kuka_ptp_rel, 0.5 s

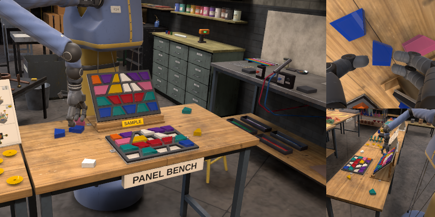R joints 87 76 -118 113 -62 -12 -5, 529 -550 45, -1 1 -100, -63 78 1, 46, tips 0 -35 159, 15 33 160, -15 34 161. Torso joints 895. Base. Camera 1918 -1290 693, -68 65 -34, 68 74 6

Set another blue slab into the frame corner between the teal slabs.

PTP_REL {A1 -2.14, A2 -1.14, A3 -0.31, A4 -0.92, A5 2.27, A6 -0.89, A7 -0.13}
GRIP(45.8)
